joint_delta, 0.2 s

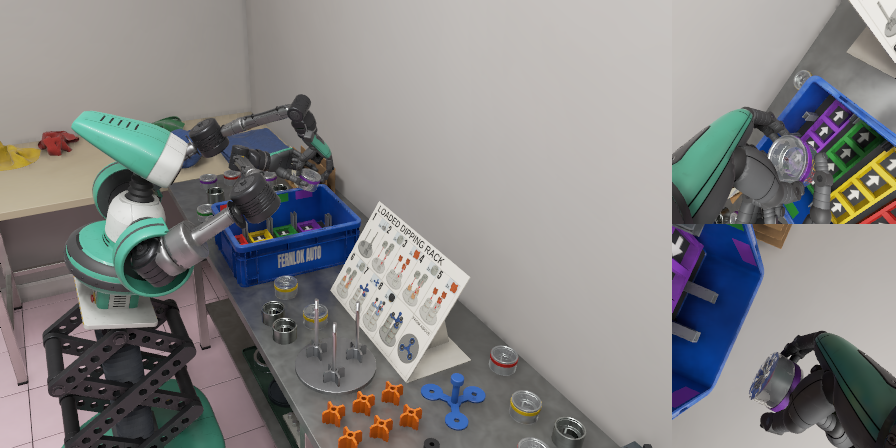R joints 139 18 -101 107 47 -83 19, 588 3 267, 72 -60 -35, 64 77 -1, 75, tips 15 2 124, 24 92 126, 6 92 125, -10 40 66, -21 39 59. L joints 132 1 -83 48 86 -104 32, 592 -3 279, -28 24 -93, -94 14 32, 60, tips 15 -11 124, 24 -85 125, 6 -87 126, -10 -43 56, -22 -42 51. Torso joints 143. Base. Camera -84 -1572 1059, 38 79 -49, 90 -43 1

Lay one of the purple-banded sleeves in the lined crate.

R500500500501500499501491t500505500i500496500m500495500r500500500l500500500 L501499500499500499499486t502481498i499510500m500510498r500500500l500500500 B500500500
